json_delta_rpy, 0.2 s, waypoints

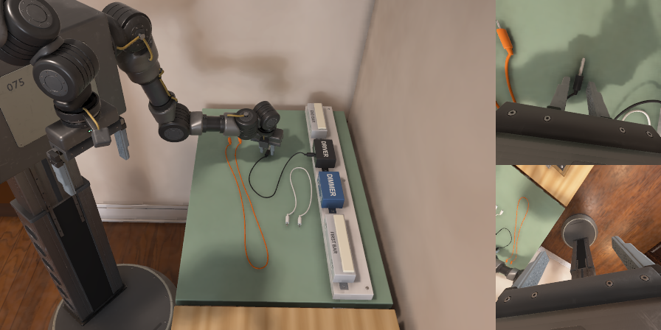R 379 -72 548, 0 0 -100, 0 -100 0, 110. L 252 658 26, -9 23 -97, 93 36 0, 30. Base. Camera 943 -348 1107, -44 57 -69, 78 63 2

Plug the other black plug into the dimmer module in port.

{"right": {"position": {"x": 0.1, "y": 0.4, "z": 0.0}}, "left": {"position": {"x": 0.1, "y": 0.1, "z": -10.2}, "rotation": {"roll": 0.1, "pitch": 0.0, "yaw": -0.1}}, "base": {"forward": 0.1, "left": 0.0, "turn_left": 0.0}}
